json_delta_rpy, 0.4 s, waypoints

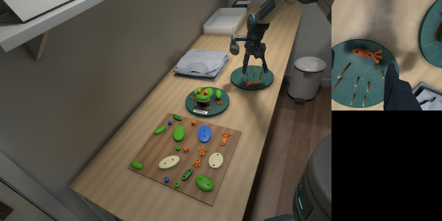R 388 -585 106, 14 2 -99, 98 15 14, 85. Base. Camera 336 397 748, 38 -65 -66, -92 -35 -18

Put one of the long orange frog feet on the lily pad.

{"arm": {"position": {"x": -0.8, "y": 0.6, "z": -74.8}, "rotation": {"roll": 0.2, "pitch": 0.1, "yaw": 0.1}}}
